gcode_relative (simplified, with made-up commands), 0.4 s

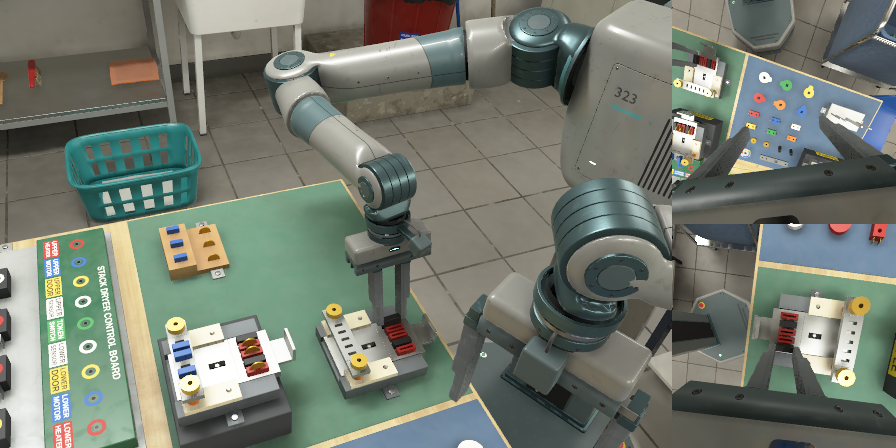R 469 -206 46, 1 17 -99, 89 -45 -7, 31. L 682 92 294, 0 0 -100, 0 100 0, 128. Base. Camera 1069 154 845, -58 -48 -66, -67 74 5

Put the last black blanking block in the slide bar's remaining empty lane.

T1 G91 G1 X1.1 Y-0.8 Z-0.3 A-5.5 B0.5 C0.0 S21.0
